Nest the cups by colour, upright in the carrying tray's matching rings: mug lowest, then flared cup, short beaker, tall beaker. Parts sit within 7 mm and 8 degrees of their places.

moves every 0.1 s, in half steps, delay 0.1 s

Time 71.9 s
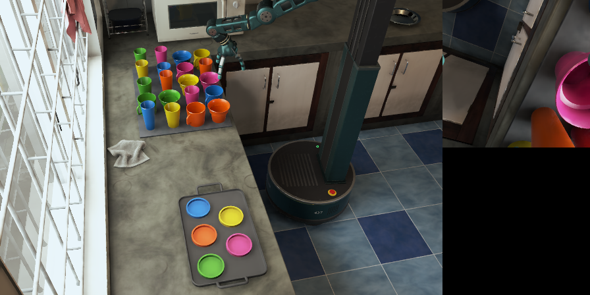C544 R514814724500600500400500493148t500416653i573542653m427542653e557731715

hold
E491500
E468499
E435497
E401496
E374494
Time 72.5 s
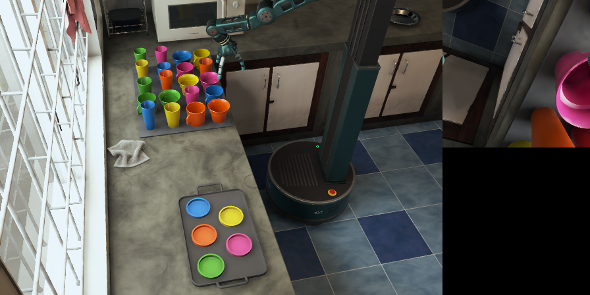C544 R514814724500600500400500493148t500416653i573542653m427542653e557731715

E358494
E356494
E369494
E394495
E430497
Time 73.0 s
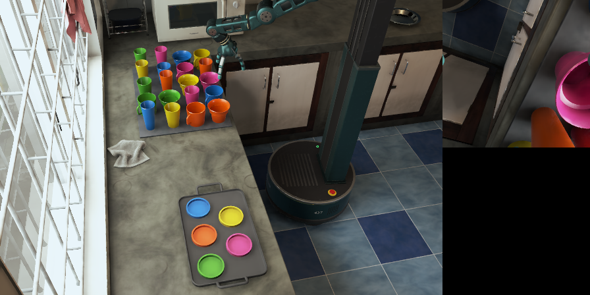C544 R514814724500600500400500493148t500416653i573542653m427542653e557731715

hold
hold
hold
hold
hold
hold
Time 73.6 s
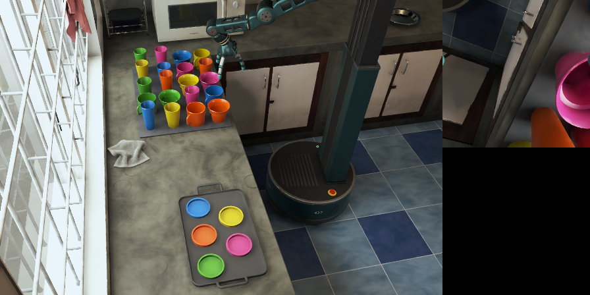C544 R514814724500600500400500493148t500416653i573542653m427542653e557731715

R492492494500498500500
R484482485500496500500t500503500i498499500m502499500
R472466474500494503500t500508500i493496500m507496500
R468458470500490503500t500512500i490494500m510494500
R470458481500484503500t500510500i490495500m510494500
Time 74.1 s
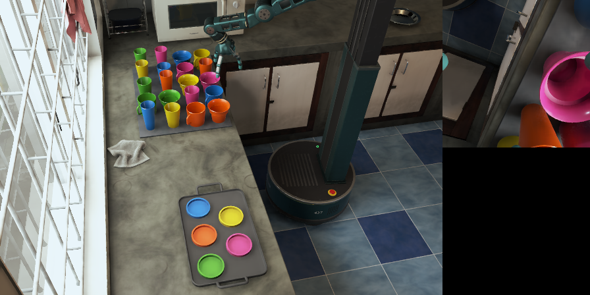C544 R510809720499600500401499490141t500421653i568539653m432539653e555728714

R474466504500478503500t500508500i491495500m509495500
R479476546500468503500t500505500i491495500m509495500
R483484583500454503500t500505500i491495500m509495500
R488494615498442504500t500506500i492495500m508495500
R491502628498434504500t500507500i497498500m503498500
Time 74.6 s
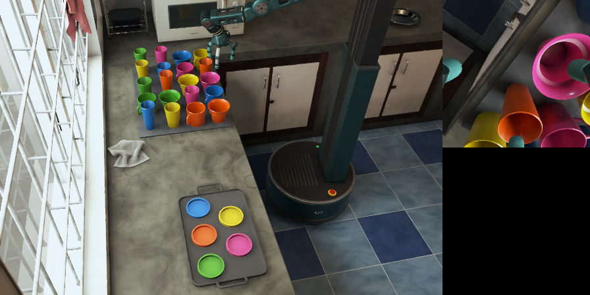C544 R503802733496600498410496456109t500434653i553531653m447530653e552722718

R502504622498434504500t500508500i497498500m503498500
R511500605498440504500t500498500i497498500m503498500
R520502595497442503500t500501500i491495499m509495499
R530500602497430503500t500501500i499500500m501500500
R542500613496416504500i499499500m501499500
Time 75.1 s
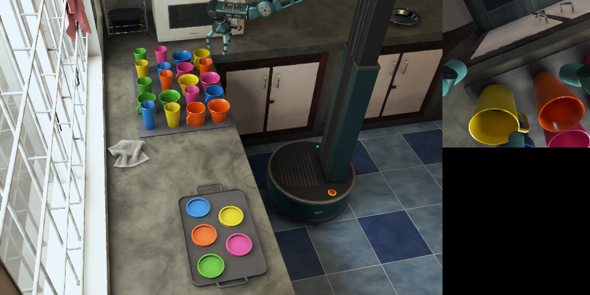C544 R506802758496600493443492419096t500438653i547527652m453527652e559730727

R558502609494410503500t500503499i504502500m496502500
R565500597494408503500t500502500
R579500577494410500500
R589500557494412500500t500501500
R592500533496422498500
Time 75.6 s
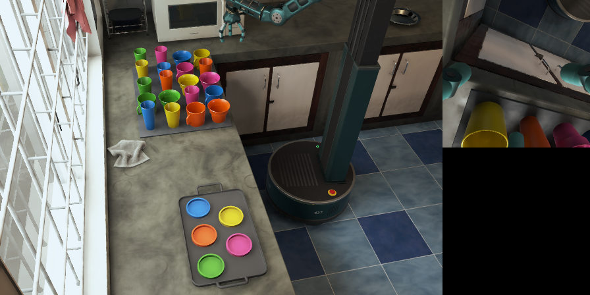C544 R525802784504599485525485404098t500442653i550529652m451529652e581748738

R584500516496436498500
R563500505499456499500
R541502501499472499500
R518502500
R504500499499496499500
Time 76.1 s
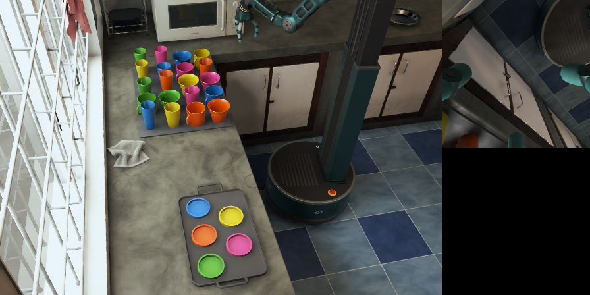C544 R539803786509599486557483420098t500443652i550529652m450529652e592755737

R499500499
hold
B501500500
B507500502
B520500505
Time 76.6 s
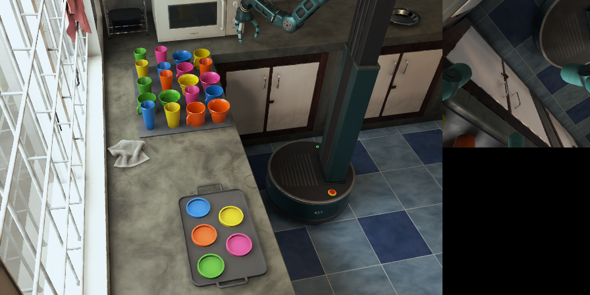C544 R539802786510599486557483420098t500443652i550529652m450529652e591755737

B535500510
B548501514
B557501517
B563501517
B565501516
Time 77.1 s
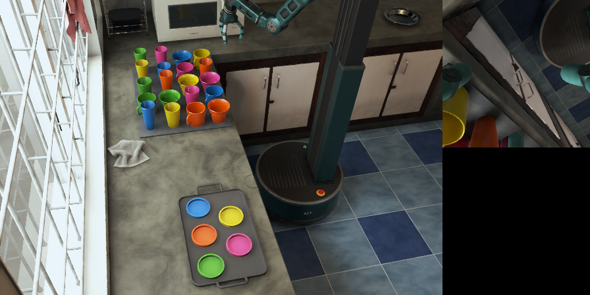C544 R510803779511598486561483423098t500443652i550529652m450529652e566755732

B562501517
B556501515
B547501512
B536500509
B521500505
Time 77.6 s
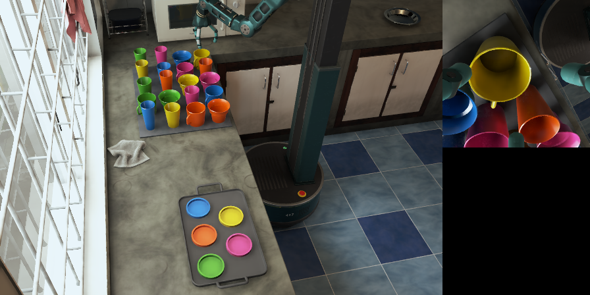C544 R479803769512598487565483426098t500443652i550529652m450529652e538755726

hold
hold
hold
hold
hold
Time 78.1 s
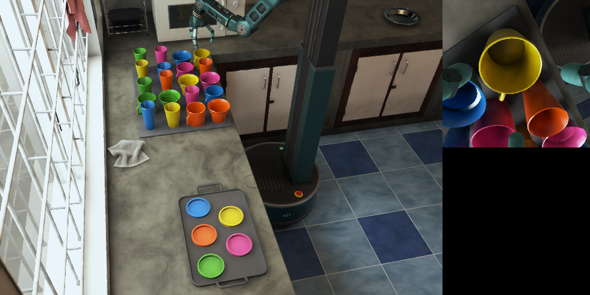C544 R479802768511599487565483426098t500443652i550529652m450529652e536755725

hold
hold
hold
hold
R510514503
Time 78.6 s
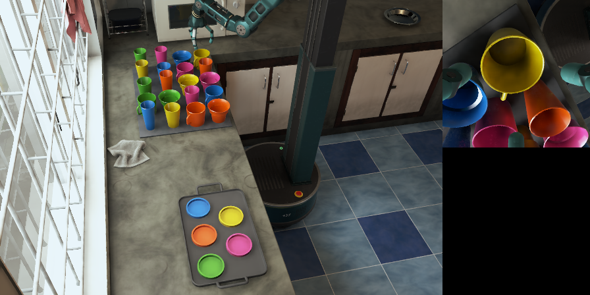C544 R478803768511599487565483426098t500443652i550529652m450529652e536755725

R512532503
R510554503
R504564502
R501562502
R500550500t500503500i497498500m503498500
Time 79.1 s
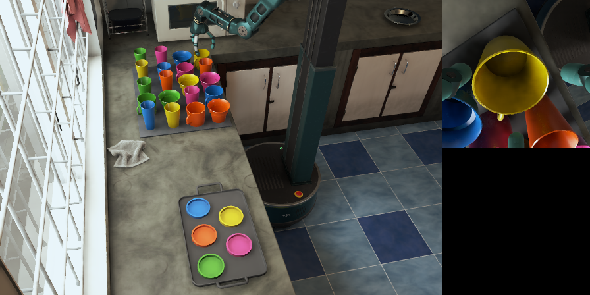C544 R480814769512598487565482426098t500443652i550529652m450529652e538756724

R500534500t500508500i493496500m507496500
R500520500t500512500i489494500m511494500
R500510500t500511500i490494500m510494500
Rt500501500i497498500m504498500
Rt500504499i493496499m509495499
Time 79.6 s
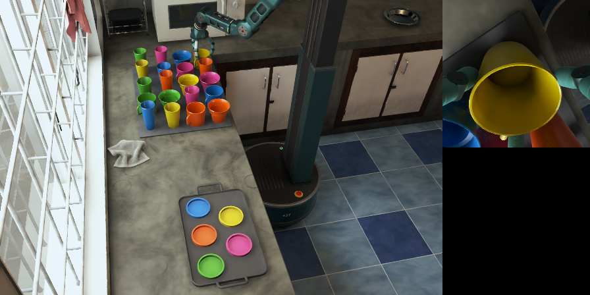C544 R480820769511599487565483426084t500450653i544525653m456526653e538756725

Rt500507499i488493498m513493498
Rt500508499i489494498
hold
R502500499
R502490499
R500476500
R498452501
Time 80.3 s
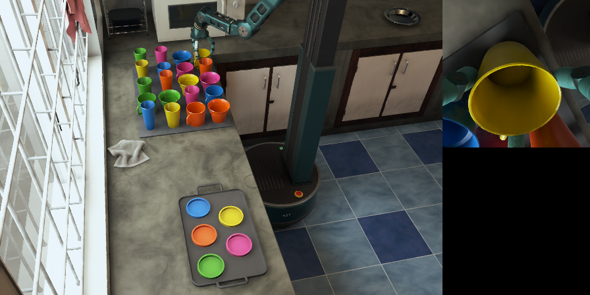C544 R480818769511599487565483426083t500450652i543525652m456525652e538756724

R497428502500502500500
R492402516500512500500
R483384532500528500500
R476378555499550498500
R471388573499570498500
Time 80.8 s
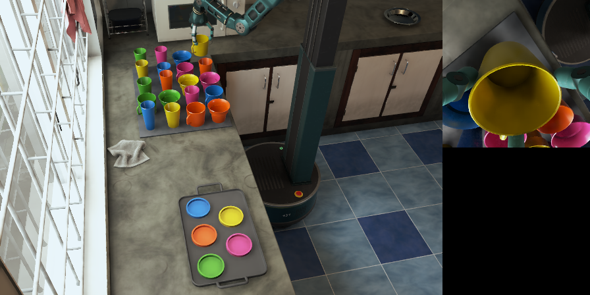C544 R477793775508599485550483415083t500450652i543525652m456525652e532750730

R474416583499584498500
R483446582500592500500
R494474574502594499500
R503490562502596499500
R512498551502596499500
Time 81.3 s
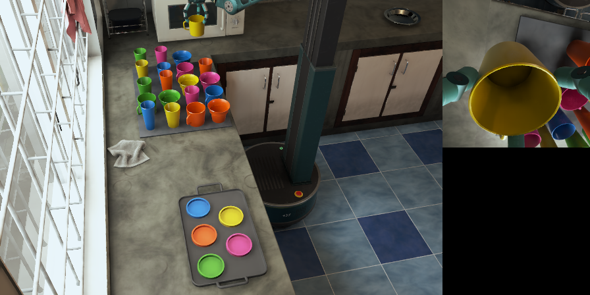C544 R473781794496598483473482405083t500450652i543525652m456525652e520731745

R518500541503596500500
R522500534503596500500
R524500527501596502500
R522500521501596502500
R521500519502596503500
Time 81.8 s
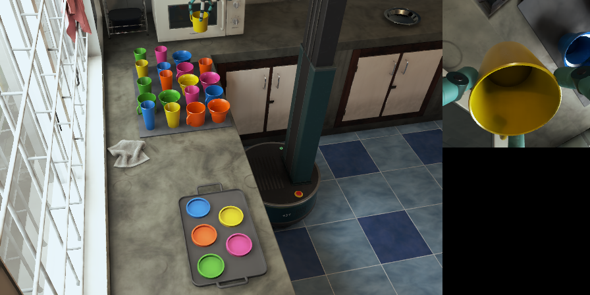C544 R478781803484598493411482458083t500450652i543525652m456525652e519719753

R515500521505596506500
R510500525507596510500
R503500528508594514500
R498500531508594519500
R502500526505596516500i490494499m511492499
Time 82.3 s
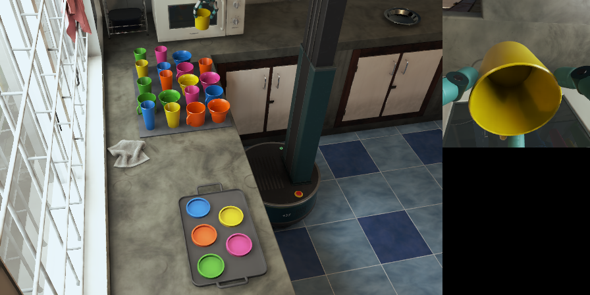C544 R480781809478597513408475530083t500450652i543525652m456525652e520713758

R506500518498596514500m511492499
R511498512493596510500m511492498
R516498505490596507500m511492498
R523496498487594502500m511492498
R529498492482594499500m511492499
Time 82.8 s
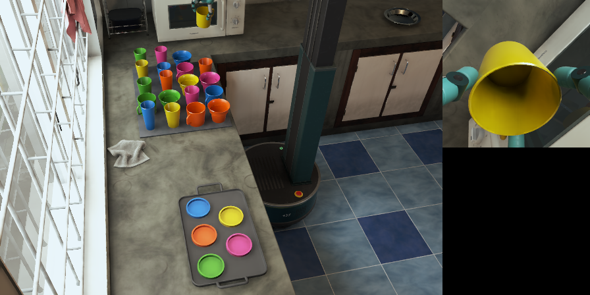C544 R483781813489596526472472592083t500450652i543525652m456525652e525712762

R528498494483596497500m511492499
R526498498485596496500m511492499
R527500500490596497500m511492498
R528500504493596497500m511492498
R534502500496596498500m511492498
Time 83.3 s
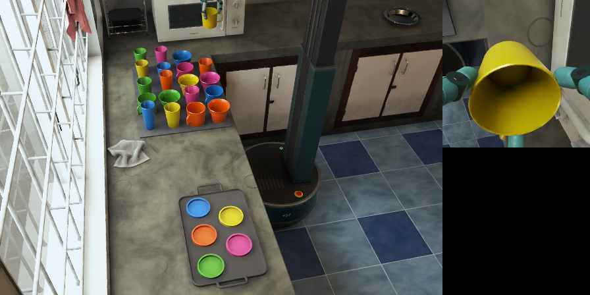C544 R490781812508598516545482588083t500450652i543525652m456525652e529715764

R539498499499596498500m511492498
R546502489500596500500m511492498
R551500482501594502500m511492498
R554500476500582500500m511492498
R550498476500568500500m511492498
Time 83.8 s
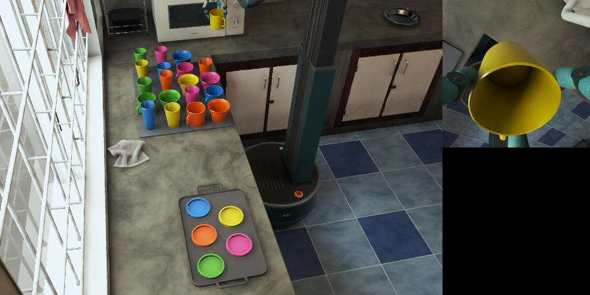C544 R503781809517599503597483520083t500450652i543525652m456525652e541738755

R538498480502550499500m511492499
R524500485502532499500m511492499
R510500493499514498500m511492499
R503500498m511491498
Rm511491498
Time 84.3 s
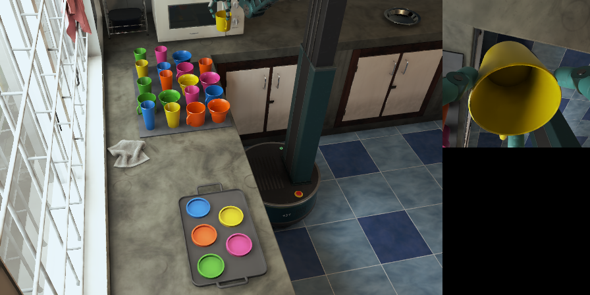C544 R508781806517599498598483494083t500450652i543525652m456525652e545744751

Rm511491498
Rm510491498
Rm510491498 B500500503
Rm510491498 B500500509
Rm510491498 B500500517
Rm510491498 B500500524
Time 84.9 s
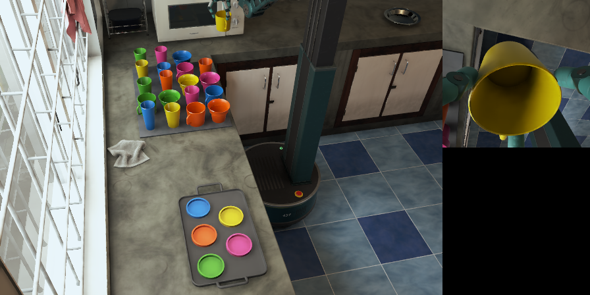C544 R508781805517598498598483495083t500450652i543525652m456525652e545744751

R499500498m510491499 B500500531
Rm510491499 B500500537
Rm510491499 B500500544
R499498498m510491498 B500500549
Rm510491498 B500500555
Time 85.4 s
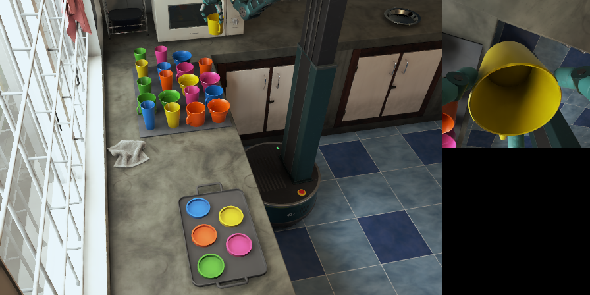C544 R494781793517598501598483508083t500450652i543525652m456525652e538744743

Rm510491498 B500500561
R499500498m510491498 B500500566
Rm510491499 B500500570
Rm510491499 B500500574
Rm510491499 B500500578
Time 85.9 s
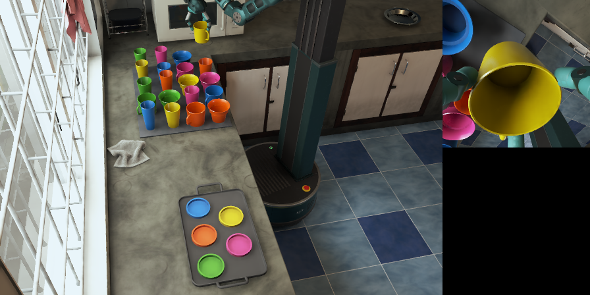C544 R476781767517598505594483531083t500450652i543525652m456525652e530744728

Rm510491498 B500500581
Rm511491498 B500500584
Rm511491498 B500500586
R500498498m510491498 B500500589
Rm510491498 B500500590
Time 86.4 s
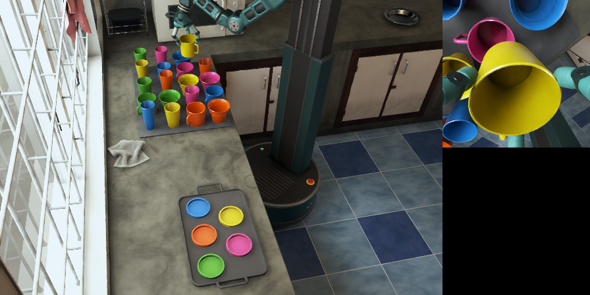C544 R462781730515598509581483557083t500450652i543525652m456525652e524744708

Rm510491498 B500500590
Rm510491499 B500500589
Rm510491499 B501500589
Rm510491499 B501500589
Rm511490498 B500500587
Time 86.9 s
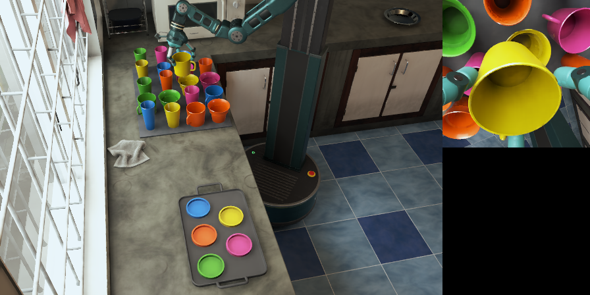C544 R459781691512598513561482577083t500450652i543525652m456525652e525744690

Rm511490498 B499500585
R502500501m511490498 B500500582
Rm510490498 B500500579
Rm510490498 B500500575
Rm510490498 B500500571
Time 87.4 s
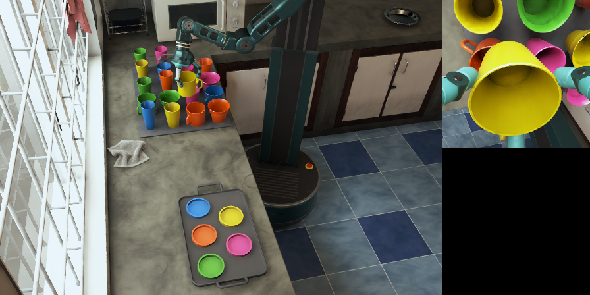C544 R470781648507598516533482593083t500450652i543525652m456525652e533744667

Rt500508499m510490498 B500500566
R499500501m510490498 B500500561
Rm510490498 B500500555
R500498503m510490498 B500500550
Rm510490498 B500500544
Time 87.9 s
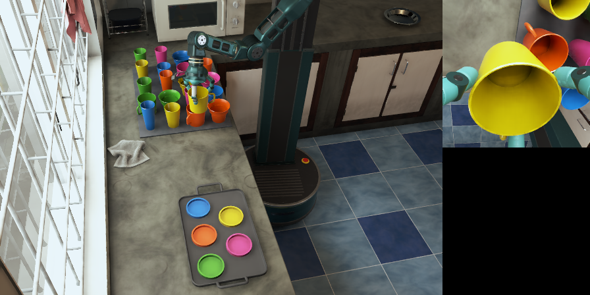C544 R483781624503598517513482598083t500450652i543525652m456525652e540744657

Rm510490498 B500500537
Ri491495499m510490498 B500500530
R498500501m510490498 B500500524
Rm510490498 B500500518
Rm510490498 B500500511
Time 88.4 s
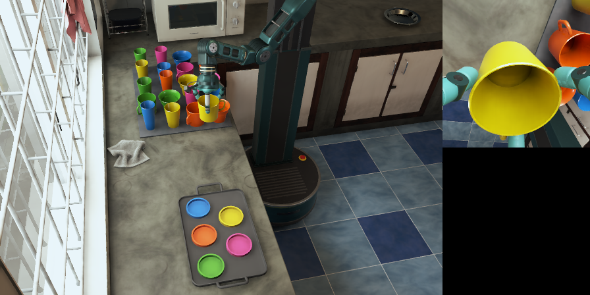C544 R494781611501598518500482598083t500450652i543525652m457525652e547744651

Rm510490498
Rm510490498
Rm510490498
Rm510490498
Rm510490499
Rm510490499
Rm510490498
Rm511490498
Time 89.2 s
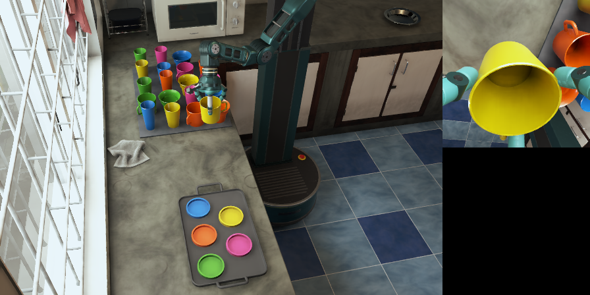C544 R496781609501598517499483598083t500450652i543525652m456525652e547744650

Rm511490498
Rm510490498
Rm510490498
Rm510490498 B503500500
Rm510490498 B510500500
Rm510490498 B521500500
Rm510490498 B531500499
Rm510490498 B540500499
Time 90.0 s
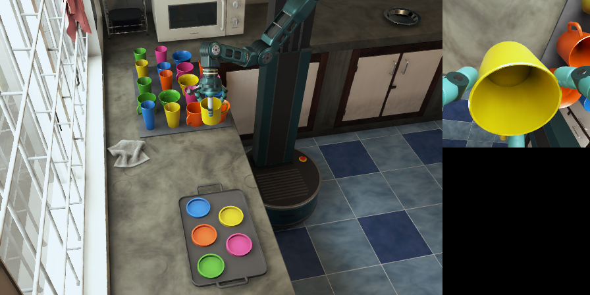C544 R497780603501599517499483599083t500450652i543525652m456525652e549744643

Rm510490498 B548500499
Rm510490498 B556500499
Rm510490498 B562500499
Rm510490498 B567500498
Rm510490498 B570500498
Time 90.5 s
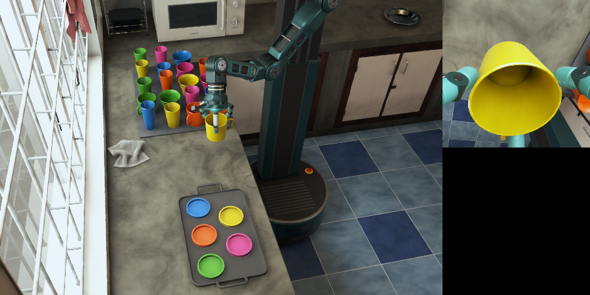C544 R504781575501599517499483599083t500450652i543525652m457525652e556744615

Rm510490498 B572500498
Rm510490498 B572500498
Rm510490498 B572500498
Rm510490498 B569500498
Rm510490498 B566500499
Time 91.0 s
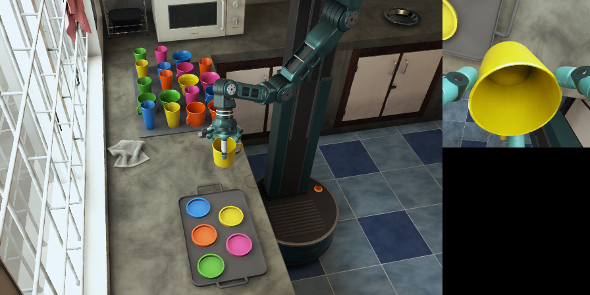C544 R512781539501598518500482598083t500450652i543525652m457525652e564744579

Rm510490498 B560500499
Rm510490498 B554500499
Rm510490498 B547500498
Rm510489498 B539500499
Rm510489498 B529500499
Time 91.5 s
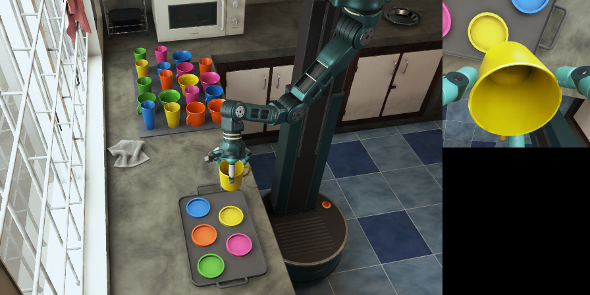C544 R518781513501598518500482598083t500450652i543525652m457525652e570744553

Rm510489498 B519500500
Rm510489498
Rm510489498
Rm510489498
Rm510489498
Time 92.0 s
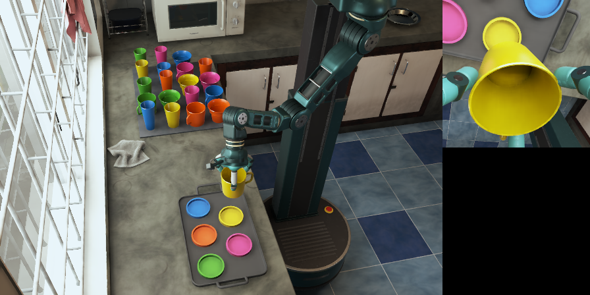C544 R519781509501598517500483598083t500450652i543525652m457525652e571744549

Rm510489498
Rm510489498
Rm510489498
Rm510489498
Rm510489498
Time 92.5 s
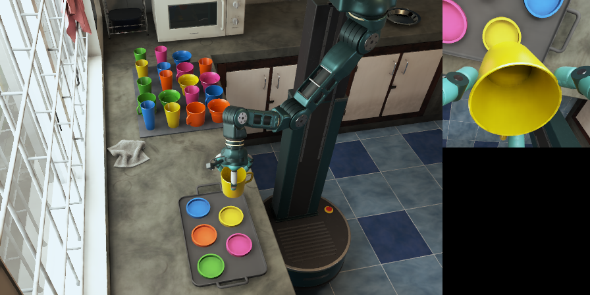C544 R519781509501598518500482598083t500450652i543525652m457525652e571744549

Rm510489498
Rm510489498
R500508500m510489498
R497526502498502501500t500509499i492495499m510489498
R494554506m510489498
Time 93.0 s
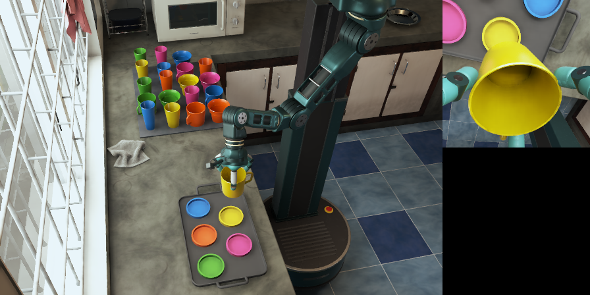C544 R518783509501599517501483599083t500450652i543525652m457525652e571744549

R496590505m510489498
R499614503m510489498
R500616500m510489498
R502598499m510489498
R502568499m510489498
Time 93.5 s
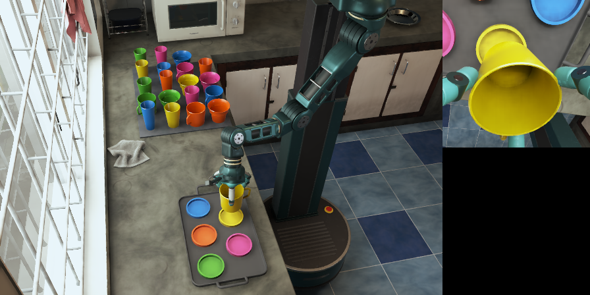C544 R518809510501599517501483599083t500450652i543525652m457525652e574747551

R500538500m510489498
R500514500m510489498
Rm510489498
Rm510489498
Rm510489498
